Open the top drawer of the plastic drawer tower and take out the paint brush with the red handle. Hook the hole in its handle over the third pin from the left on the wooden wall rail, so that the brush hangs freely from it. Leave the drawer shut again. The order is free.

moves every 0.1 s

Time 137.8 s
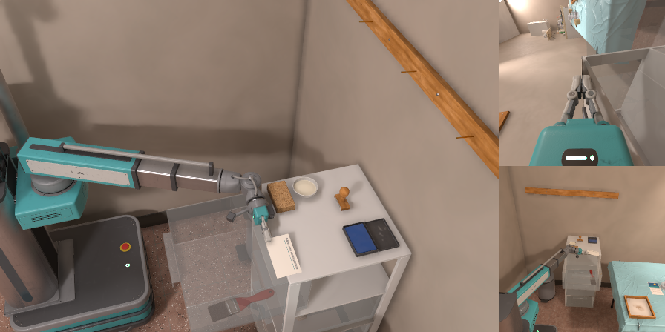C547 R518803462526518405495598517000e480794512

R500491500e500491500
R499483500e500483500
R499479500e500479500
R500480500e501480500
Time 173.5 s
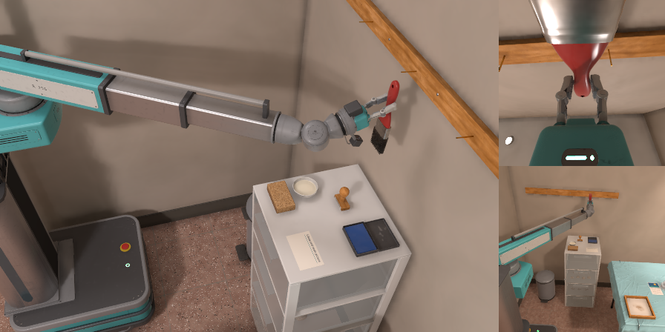C547 R588687484590466526473500596026e520703477

R505498519
R503499512
R501499506
hold
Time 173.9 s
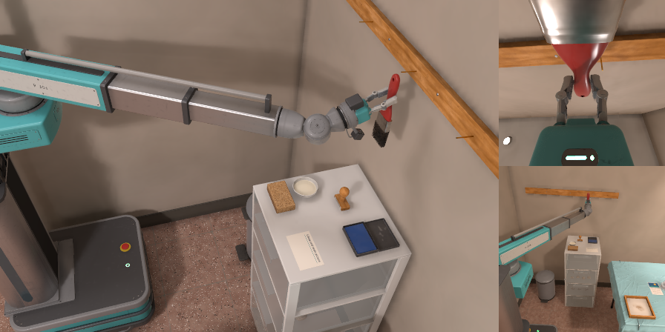C547 R590687488590465526473501596026e521703482

hold
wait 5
R499501505
R499502510500500501500
R499504518499500502500
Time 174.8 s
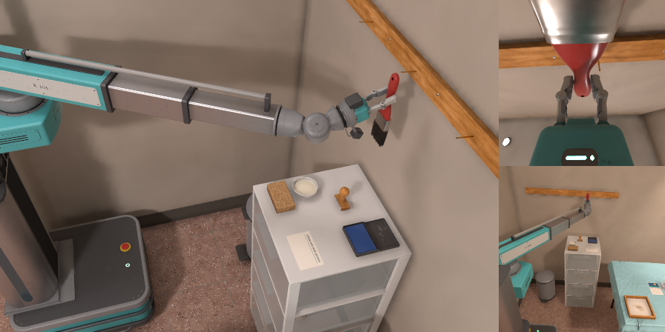C547 R590687490591466526473500596026e521703484

R499506523499500503500
R502506521499500504500
R506505517499500503500
R510503509500500502500
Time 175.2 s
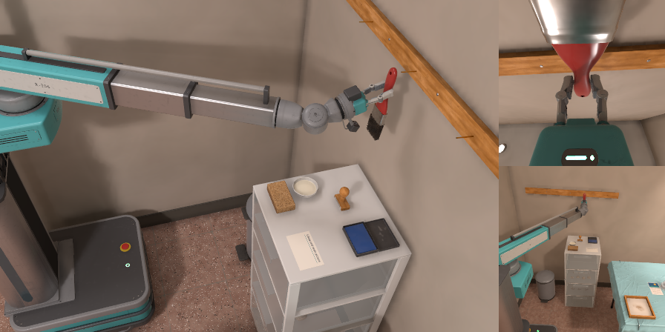C547 R591689499592471526473501596026e521703491

R511502505
R511501504499500501500
R509501503499500501500
R508501502
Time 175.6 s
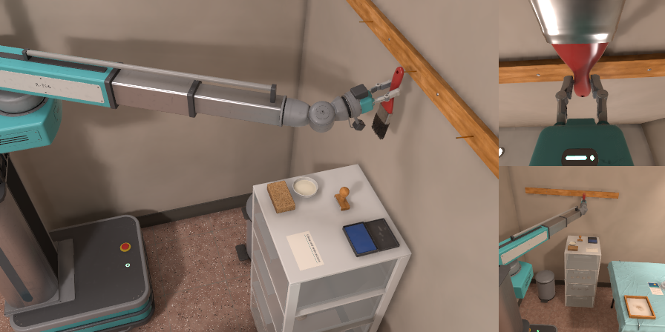C547 R595690501593473526473501596026e525704493

R508501502500500501500
R509501502500500501500
R509501502500500501500
R508500502
